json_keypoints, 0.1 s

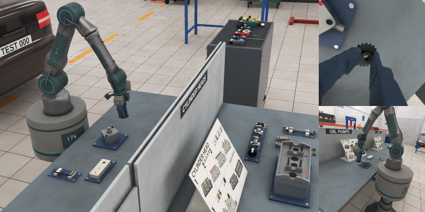R 324 241 110, -15 21 -97, -56 79 26, 24. Base. Camera 1767 -833 1076, -65 60 -46, 70 72 -4
{"arm": {"points": [342.4, 216.2, 225.5, 336.3, 224.1, 103.9, 311.7, 258.5, 115.2]}, "base": [0.0, 0.0, 0.000]}

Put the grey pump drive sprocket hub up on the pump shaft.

{"arm": {"points": [346.1, 188.7, 232.6, 336.8, 206.8, 113.9, 328.2, 224.2, 118.9]}}
